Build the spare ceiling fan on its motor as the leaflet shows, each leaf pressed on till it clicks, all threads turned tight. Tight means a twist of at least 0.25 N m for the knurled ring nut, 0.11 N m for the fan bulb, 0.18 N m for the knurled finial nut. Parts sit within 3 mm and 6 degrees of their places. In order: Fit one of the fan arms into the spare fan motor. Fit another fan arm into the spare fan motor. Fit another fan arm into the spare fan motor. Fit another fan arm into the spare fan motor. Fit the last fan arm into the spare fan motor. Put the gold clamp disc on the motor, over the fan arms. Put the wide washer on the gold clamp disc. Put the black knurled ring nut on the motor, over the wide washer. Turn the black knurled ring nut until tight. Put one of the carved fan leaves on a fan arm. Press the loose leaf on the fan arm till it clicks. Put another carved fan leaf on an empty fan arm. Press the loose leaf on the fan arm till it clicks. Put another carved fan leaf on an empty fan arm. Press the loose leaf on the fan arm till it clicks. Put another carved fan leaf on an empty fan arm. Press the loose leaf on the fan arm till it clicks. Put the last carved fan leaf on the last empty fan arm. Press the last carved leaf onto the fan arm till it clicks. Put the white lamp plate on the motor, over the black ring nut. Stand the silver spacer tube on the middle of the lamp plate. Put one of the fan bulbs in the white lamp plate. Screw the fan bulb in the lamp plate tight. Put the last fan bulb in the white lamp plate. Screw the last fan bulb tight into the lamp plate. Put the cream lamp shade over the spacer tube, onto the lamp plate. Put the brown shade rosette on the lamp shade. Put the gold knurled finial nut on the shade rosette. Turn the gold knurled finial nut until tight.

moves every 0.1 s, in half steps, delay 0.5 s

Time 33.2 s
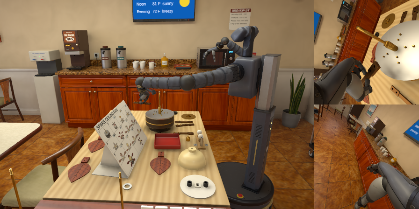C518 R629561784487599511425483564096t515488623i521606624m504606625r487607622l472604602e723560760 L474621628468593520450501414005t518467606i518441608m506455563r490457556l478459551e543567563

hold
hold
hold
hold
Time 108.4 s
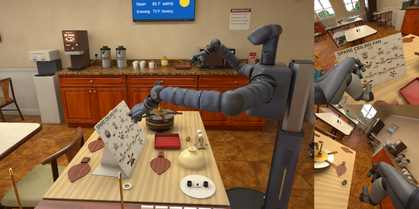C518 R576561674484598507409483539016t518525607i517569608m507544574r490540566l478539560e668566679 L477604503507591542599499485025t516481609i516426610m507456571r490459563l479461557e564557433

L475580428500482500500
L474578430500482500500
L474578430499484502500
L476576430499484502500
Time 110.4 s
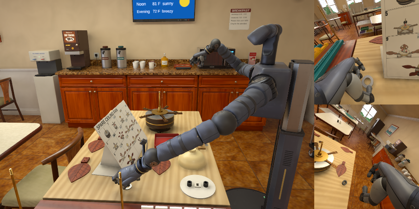C518 R576561674484598507409483539016t518525607i517569608m507544574r490540566l478539560e668566679 L461660459491591541598500522032t516486609i516421609m506456574r490459566l478461559e560578439

Lt499500500
hold
hold
hold
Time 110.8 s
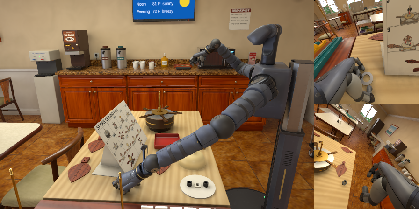C518 R576561674484598507409483539016t518525607i517569608m507544574r490540566l478539560e668566679 L461665458490591541598500522032t516486608i516421609m506456574r490459566l478461559e559584442

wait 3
Lt500495499i501505499
hold
Lt500496499
Lt500496499i500505499
L500498500i500505500
Lt501497500i501505500
Lt500501500i500501500
Lt500498499i501503498m500500498r500500498l501500499
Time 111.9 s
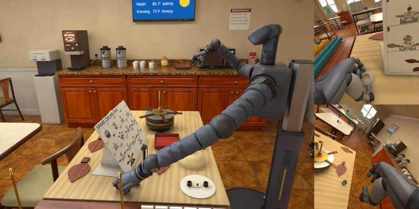C518 R576561674484598507409483539016t518525607i517569608m507544574r490540566l478539560e668566679 L461665459491591541598500522027t516482607i516425608m506456574r490459566l478461559e559584442

Lt500496499i501504498m500500497r500500497l501500497
Lt500496499i501505499m500500497
Lt500495499m500500497r500500497l500500497
Lt500497499i500504499m500500497r500500497
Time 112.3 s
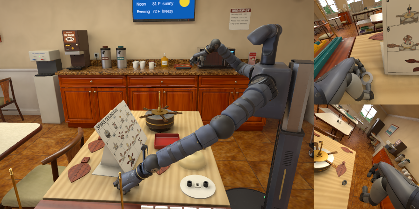C518 R576561674484598507409483539016t518525607i517569608m507544574r490540566l478539560e668566679 L461665459491591541598500522022t516480607i517429608m506456574r490459566l478461559e559584442

Lm500500497r500500497l500500498
Lm500500497r500499498l500499498
hold
L503486504
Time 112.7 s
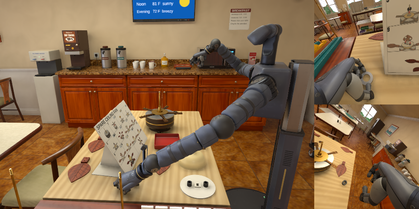C518 R576561674484598507409483539016t518525607i517569608m507544574r490540566l478539560e668566679 L461665458491591541598500522022t517479607i517429608m506456571r490460563l479461557e559583442

L507460508500502500500
L517436523500508500500
L536424542500516500500
L550422559500520500500
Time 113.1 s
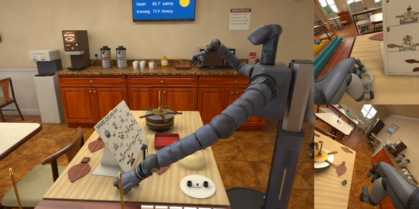C518 R576561674484598507409483539016t518525607i517569608m507544574r490540566l478539560e668566679 L461665459491591541598500522022t517480607i517429608m506456567r490459560l479460554e559583442

L555424563501522498500t500496498i501505498r499499499
L555426568501522498500m500499499r499499498l500499499
L556428569501522498500t500495498i501506498m500499498l500499498
L558428570501524498500t500494498i501507497m500499497r500499498
